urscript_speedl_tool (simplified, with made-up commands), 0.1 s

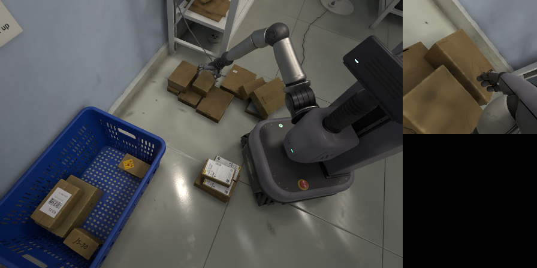R 128 952 865, 4 100 -4, -87 5 50, 81, tips 13 -26 94, 18 105 94, 3 106 95, -11 106 92. Base. Camera 1104, 9 89 45, 100 -10 0

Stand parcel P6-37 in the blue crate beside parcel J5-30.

speedl(in_tool([0.000, 0.000, 0.000, 0.00, 0.00, 0.00]), a=5)
rq_move(0)
set_thumb([0.000, 0.000, 0.000])
set_index([0.000, 0.000, 0.000])
set_middle([0.000, 0.000, 0.000])
set_ring([0.000, 0.000, 0.000])
set_base([0.000, 0.000, 0.00])
